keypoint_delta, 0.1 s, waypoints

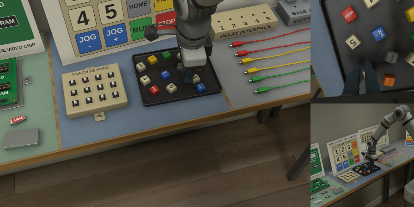R 70 646 536, 0 100 0, -11 0 99, 8. Camera 685, -1 82 57, 100 2 0

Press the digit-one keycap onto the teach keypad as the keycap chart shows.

R508496505478500482519501517
